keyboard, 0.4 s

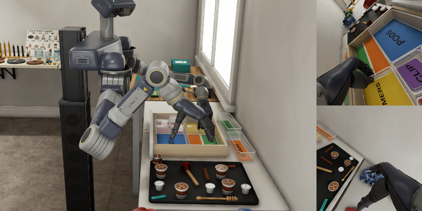R 116 462 1040, 0 100 0, 100 0 2, 96, tips 15 -12 123, 21 106 124, 4 106 125, -13 107 122, -28 104 102. L 235 700 1697, 2 99 10, -10 -10 99, 0, tips 15 -41 124, 24 -52 125, 7 -54 125, -10 -43 56, -22 -42 51. Base. Camera 1531, 1 33 94, 100 -2 0

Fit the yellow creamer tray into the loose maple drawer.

L> z4 thumb -5 36 18 index 6 -21 8 middle 3 -17 8
